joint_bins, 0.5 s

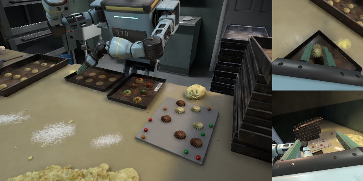R joints 93 35 -27 109 -80 59 -7, 470 -77 513, 27 96 -7, 96 -27 6, 110. L joints 94 10 -96 103 38 -50 -129, 458 -153 68, 41 -62 -67, -84 -54 -1, 34. Torso joints 462. Base. Camera 1246 623 546, -77 -39 -51, -44 90 -1

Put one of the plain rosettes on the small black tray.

128 128 128 128 128 128 128 255 126 118 125 119 128 132 125 75 128 128 128 128
